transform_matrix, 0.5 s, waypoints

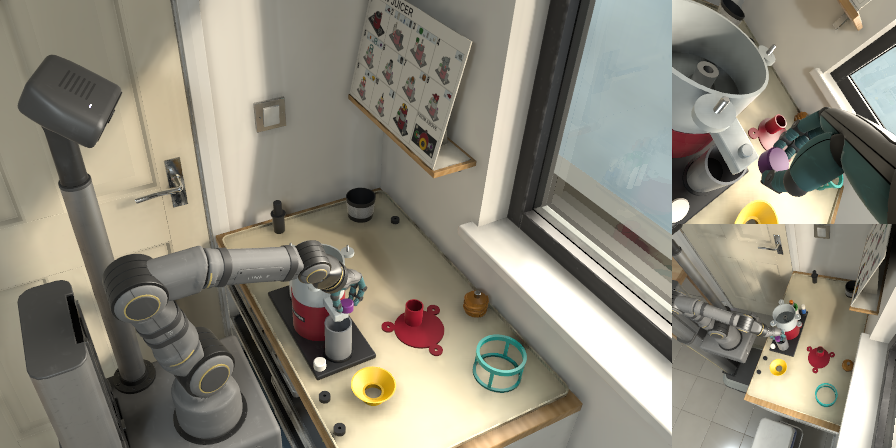R 380 27 197, 0 -1 -100, 95 32 0, 24, tips 12 20 104, 18 57 105, 3 56 105. Base. Camera -56 -840 1177, 34 71 -62, 90 -43 0
matrix: -0.324 0.946 0.002 0.380 0.946 0.324 -0.012 0.027 -0.012 -0.002 -1.000 0.197; gripper: 0.024; thumb: 0.012 0.020 0.104; index: 0.018 0.057 0.105; middle: 0.003 0.056 0.105
base: 0.000 0.000 0.000

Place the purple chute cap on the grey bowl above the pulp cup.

matrix: -0.353 0.935 -0.003 0.372 0.935 0.353 -0.006 0.051 -0.004 -0.005 -1.000 0.191; gripper: 0.009; thumb: 0.014 0.032 0.101; index: 0.018 0.049 0.103; middle: 0.003 0.052 0.104
base: 0.000 -0.001 0.000
